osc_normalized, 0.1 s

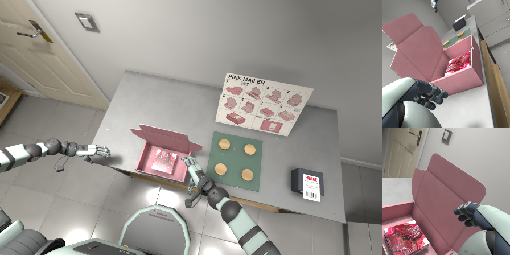R 411 -153 1039, -11 44 -89, 90 43 10, 81, tips 13 -28 92, 18 106 93, 3 106 94, -11 107 91. L 404 276 923, -12 -29 -95, -53 83 -18, 78, tips 12 6 105, 17 -84 105, 4 -85 106, -11 -85 102. Base. Camera 301 -204 1819, 38 10 -92, 24 -97 0

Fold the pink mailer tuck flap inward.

[0.077, 0.026, 0.108, 0.023, 0.031, -0.102, -1.00, -0.001, 0.021, 0.015, 0.000, -0.021, 0.015, 0.000, -0.025, 0.016, 0.000, -0.022, 0.016, 0.043, -0.021, 0.027, -0.047, 0.039, 0.094, -0.73, 0.000, -0.022, 0.000, 0.000, 0.020, 0.000, 0.000, 0.022, 0.000, 0.000, 0.022, 0.000, 0.000, 0.000, 0.000]
